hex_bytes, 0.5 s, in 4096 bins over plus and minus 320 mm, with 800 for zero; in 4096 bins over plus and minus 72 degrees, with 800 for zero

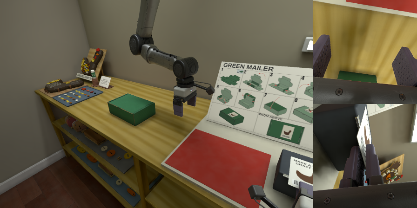R 335 390 249, 62 9 78, 5 -100 7, 8. L 99 338 612, 0 100 0, -65 0 -76, 94. Base. Camera 478, -3 45 89, 100 7 0

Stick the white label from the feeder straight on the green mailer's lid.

800800800800800800FFF800800800800800800000800800800
